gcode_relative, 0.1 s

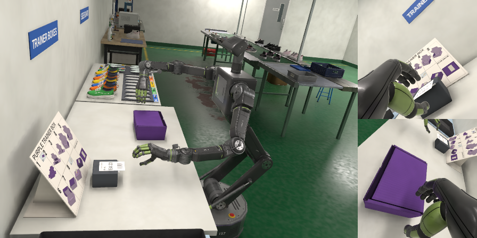R 559 -151 174, -7 -6 -100, 23 97 -7, 67, tips 15 6 124, 21 89 125, 4 88 125, -12 87 121, -27 89 109. L 642 483 100, 82 -2 -57, -57 5 -82, 48, tips 15 -15 124, 21 -78 125, 4 -78 125, -12 -78 122, -28 -79 109. Base. Camera 781 1703 839, -23 -89 -39, -97 20 12

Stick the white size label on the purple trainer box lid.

T1 G91 G1 X5.0 Y-9.1 Z1.9 A-0.3 B0.8 C3.6 S63.0
T1 M100 (thumb) 0.0 1.8 -0.2
T1 M100 (index) 0.0 -1.2 0.0
T1 M100 (ring) 0.0 -1.0 0.0
T2 G91 G1 X-0.1 Y3.7 Z-1.1 A-0.4 B-0.2 C0.6 S41.1
T2 M100 (thumb) 0.0 -1.3 0.0
